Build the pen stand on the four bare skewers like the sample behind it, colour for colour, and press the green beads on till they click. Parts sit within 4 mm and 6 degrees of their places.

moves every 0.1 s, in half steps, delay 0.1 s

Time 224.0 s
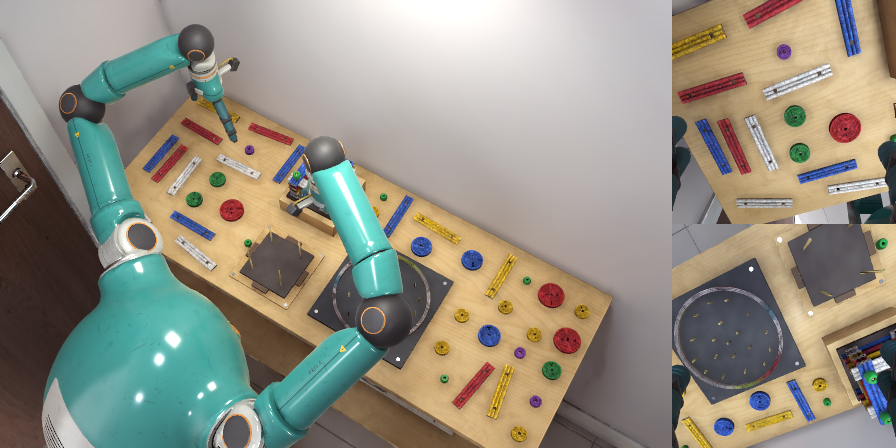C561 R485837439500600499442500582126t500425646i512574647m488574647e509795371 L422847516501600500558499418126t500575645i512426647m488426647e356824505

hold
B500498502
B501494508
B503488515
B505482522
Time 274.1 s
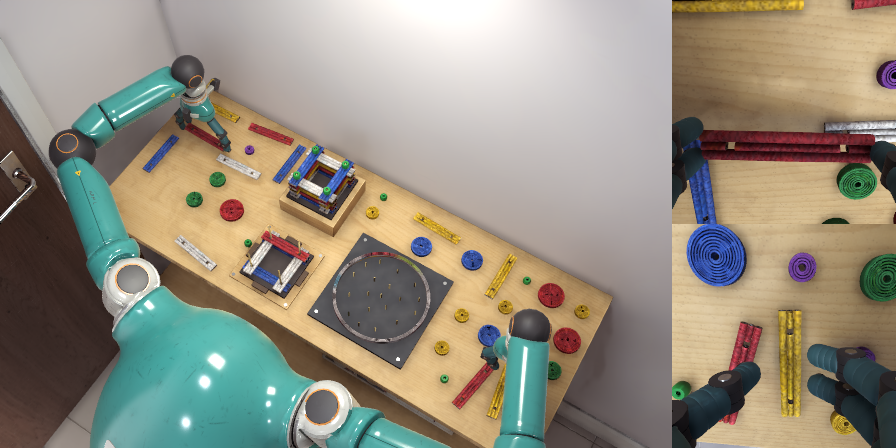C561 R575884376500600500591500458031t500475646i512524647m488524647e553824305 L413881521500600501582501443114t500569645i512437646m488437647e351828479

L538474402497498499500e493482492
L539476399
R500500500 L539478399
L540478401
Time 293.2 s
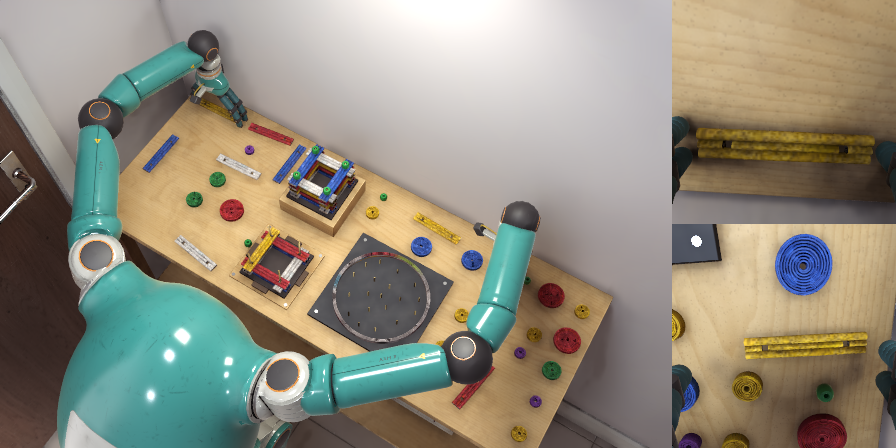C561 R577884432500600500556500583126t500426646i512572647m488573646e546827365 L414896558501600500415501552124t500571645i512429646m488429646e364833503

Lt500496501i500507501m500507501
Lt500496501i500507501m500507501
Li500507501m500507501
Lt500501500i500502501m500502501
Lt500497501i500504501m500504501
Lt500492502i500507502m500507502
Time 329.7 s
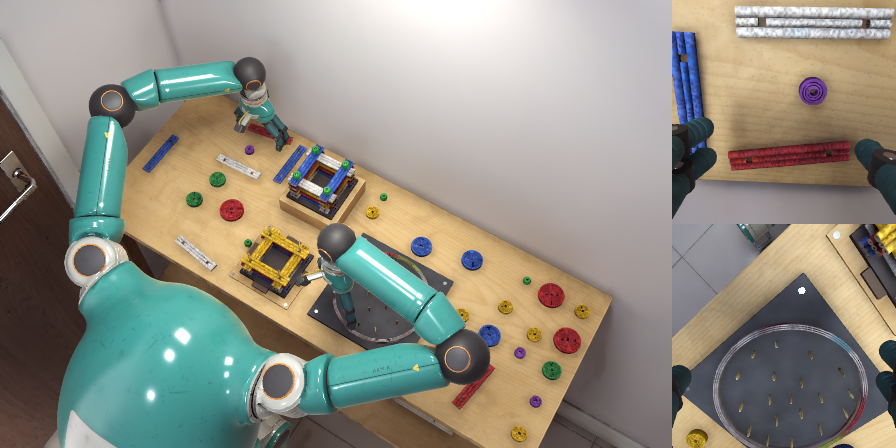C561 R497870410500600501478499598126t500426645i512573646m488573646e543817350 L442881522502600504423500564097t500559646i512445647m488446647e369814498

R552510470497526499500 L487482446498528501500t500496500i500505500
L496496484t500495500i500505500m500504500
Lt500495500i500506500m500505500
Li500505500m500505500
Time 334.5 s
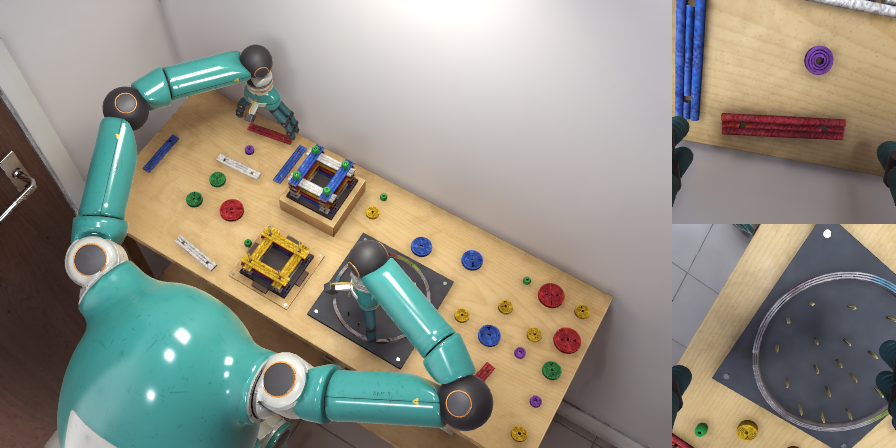C561 R504871406500600500490500599126t500426645i512573646m488573646e542818342 L447883536501600503408500539126t500574646i512428646m488428647e381819499

hold
L500506504
L501518506499502498500
L502534508
L500546509500502500500
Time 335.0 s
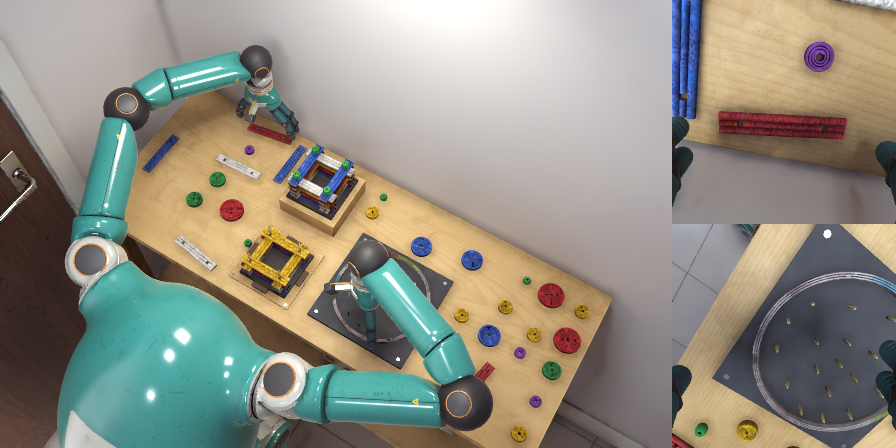C561 R504871406500600500490500599126t500426645i512573646m488573646e542818342 L448887538502600503408500540126t500573645i512428646m488428647e382821499

L500546504
L500536500
L500524500
L500514500
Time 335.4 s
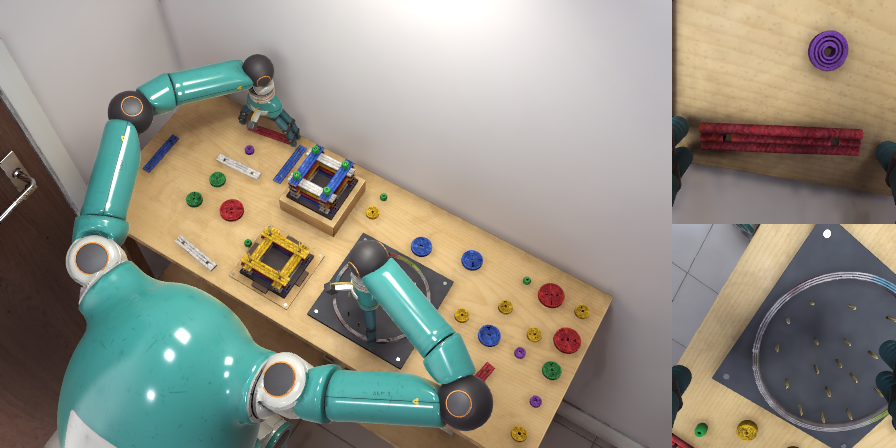C561 R504871406500600500490500599126t500426645i512573646m488573646e542818342 L448895538502600503409500541126t500573645i512428646m488428647e382825500

hold
hold
R512504493500502500500 Lt500495500i500505500m500504500
R525508484500506500500 Lm500505500
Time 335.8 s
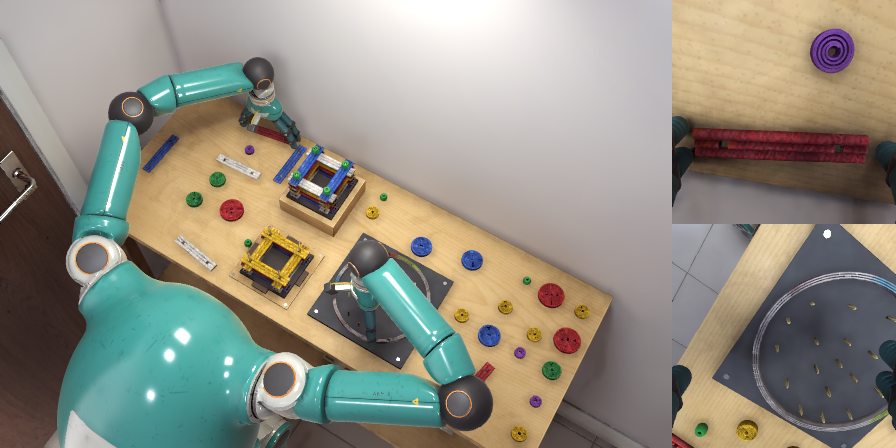C561 R505871406500600500490500600126t500426645i512573646m488573646e542819341 L448895538502600503409500541126t500572645i512428646m488429647e382825500

R547512470500518500500 Lt500495500i500506500m500505500
R568516458500530500500 Lt500497500i500506500m500505500
R582520451500538500500 Lt500497500i500506500m500505500
R588522448500544500500 Lt500502500i500507501m500499500
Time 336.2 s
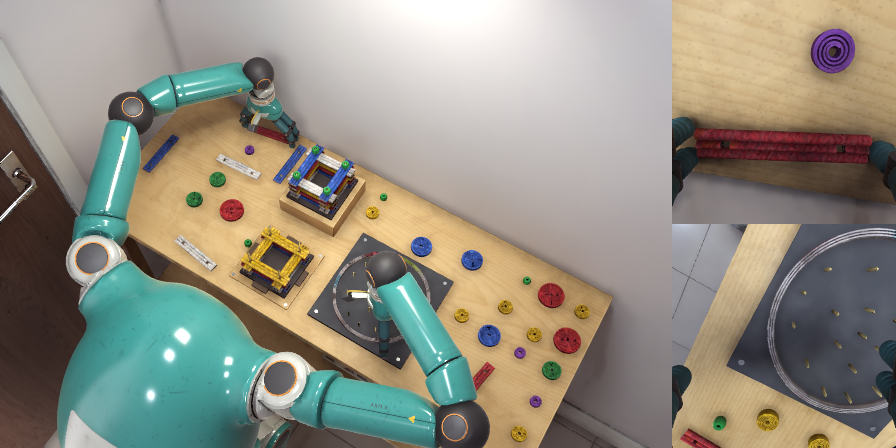C561 R518875397500600500511500599126t500426645i512573646m488573646e537822325 L448895538502600503409501541117t500568645i512433646m488434646e382825500

R590524447500546500500 Lt500498501i500503501m500502500
R590524447500546500500 Lt500493502i500505502m500505501
R589522445499546498500e469508451 Lt500489503i500507502m500508502
R589522445499546498500e474510460 L500500500i500508502
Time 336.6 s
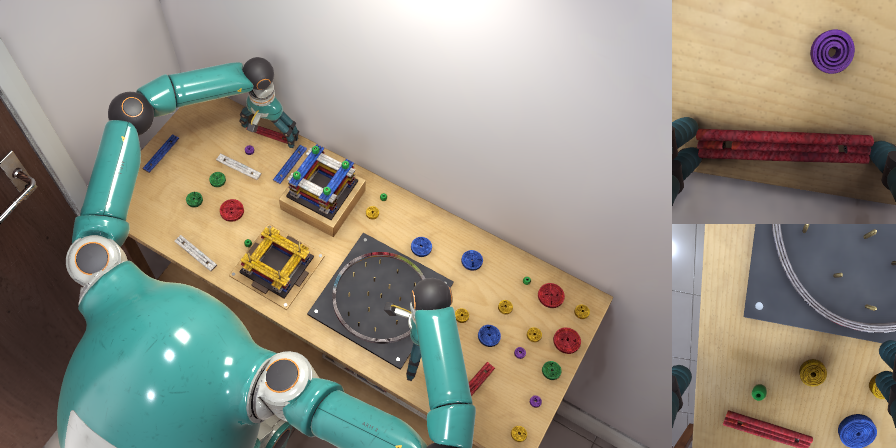C561 R536879387499600500541500591126t500426645i512573646m488573646e530823311 L448895538502600503409500541116t500568645i512434646m488434646e382825500

R584522450499542498500 L500492500t500490502i500509502m500509502
R575520455499536498500 L499480498
R554512469501524497500 L494472485500504500500
R532508480500512500500 L486468466500510500500
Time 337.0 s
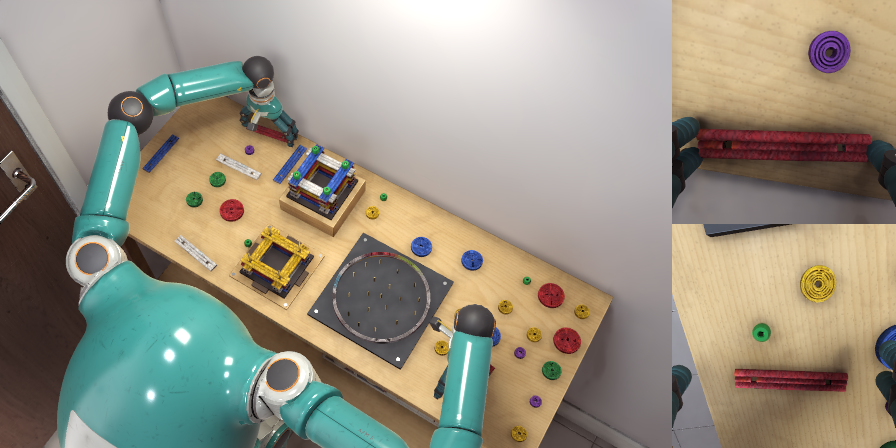C561 R554884376500600500567500575126t500426645i512573646m488573646e526823307 L447892537502600503409500542114t500567646i512435646m488435647e381823500

R516504491 L478466443500524500500e456462494
L475464425500540500500
L476466413498552501500
L477468408498556501500
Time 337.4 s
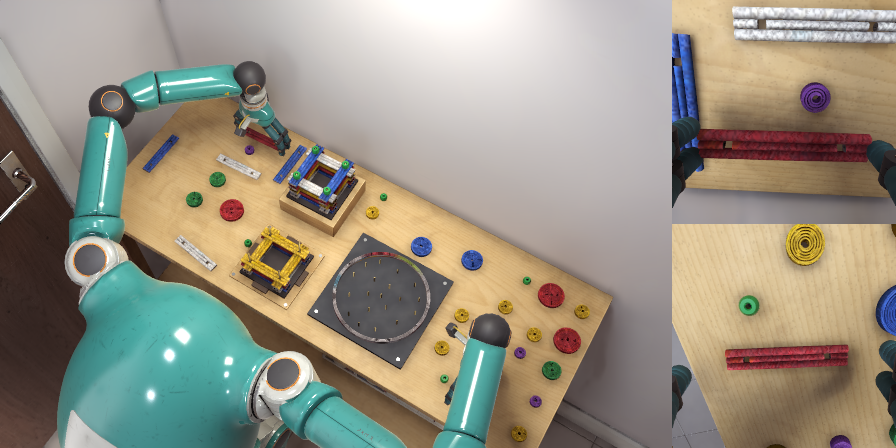C561 R557885375499600500568501573126t500426645i512573646m488573646e526823307 L443885524502600504421500561114t500567646i512435646m488435647e370816499

L483468405497558499500
L487468405497558499500
L491470405498558501500
L495472403498558501500
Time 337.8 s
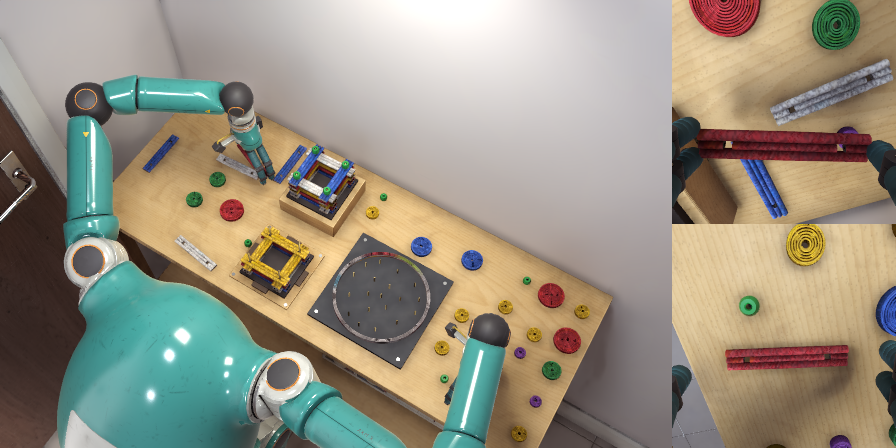C561 R556885375499600500568501573126t500426645i512573646m488573646e526823307 L439878503504600502455500589114t500567646i512435646m488435647e363812497

L499474402498558501500e500478491
L502474403498558501500e513476491
L508474402498558501500e523480492
L514476404498558501500e535482493
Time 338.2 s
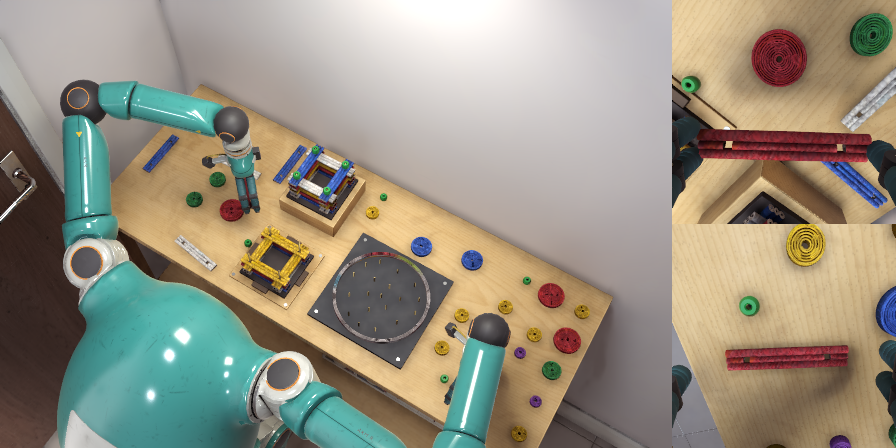C561 R556884375500600500568500573126t500426645i512573646m488573646e526823307 L440872481504600501498499600114t500567646i512435646m488435647e365807495

L518478404498558501500e544478490
L521480404498556501500e552478488
L525486411499548498500
L524494423499540498500
